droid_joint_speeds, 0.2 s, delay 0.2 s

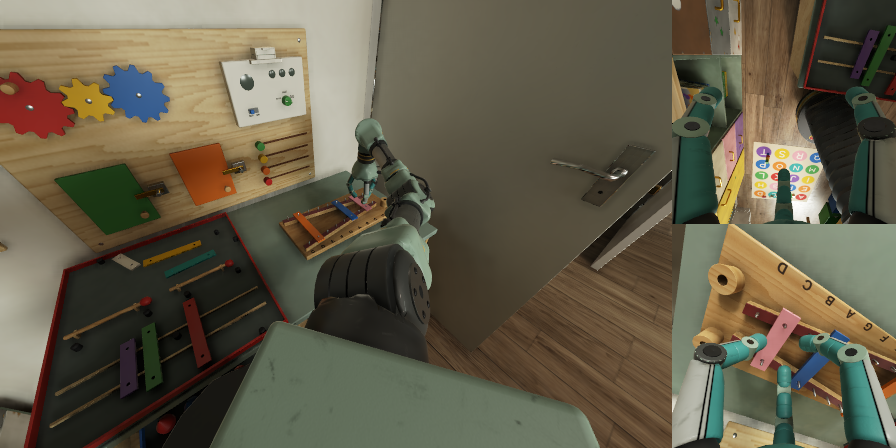R joints -32 66 69 64 107 -138 -51, 138 -795 89, 1 -2 -100, 62 79 -1, 42, tips 0 -31 147, 24 14 146, -24 14 146. L joints 113 19 -103 70 -105 113 -78, 578 117 275, 0 0 -100, 0 -100 0, 142, tips 0 82 147, 71 -41 147, -71 -41 147. Torso joints 234. Base. Head -75 41. Camera 46 -84 578, 20 -72 -66, -96 -27 0

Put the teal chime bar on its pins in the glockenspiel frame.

[0.00, 0.00, 0.00, 0.00, 0.00, 0.00, 0.00, 0.56, 0.000, -0.076, 0.019, 0.069, 0.039, 0.017, -0.068, 0.042, 0.018, 0.00, 0.00, 0.00, 0.00, 0.00, 0.00, 0.00, 0.00, 0.000, 0.000, 0.000, 0.000, 0.000, 0.000, 0.000, 0.000, 0.000, 0.000, 0.000, 0.000, 0.00, 0.00, 0.00]
